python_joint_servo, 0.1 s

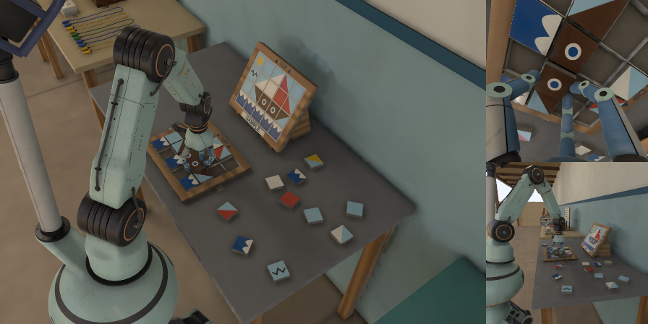R joints -14 22 121 -5 30 38, 378 95 37, -1 -1 -100, 94 -34 0, 37, tips 0 -53 147, 12 7 147, -11 7 146. Torso joints 270. Base. Camera -298 -577 1074, 54 40 -74, 60 -80 1
arm.servo_j([-0.241, 0.376, 2.120, -0.089, 0.517, 0.664])
arm.gripper.move(0.037)
arm.move_thumb(0.000, -0.053, 0.147)
arm.move_index(0.012, 0.007, 0.147)
arm.move_middle(-0.011, 0.007, 0.146)
torso.move(0.270)
base.move(0.000, 0.000, 0.000)

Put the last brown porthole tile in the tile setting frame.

arm.servo_j([-0.240, 0.385, 2.123, -0.090, 0.504, 0.665])
arm.gripper.move(0.022)
arm.move_thumb(0.000, -0.045, 0.147)
arm.move_index(0.009, 0.002, 0.144)
arm.move_middle(-0.008, 0.002, 0.144)
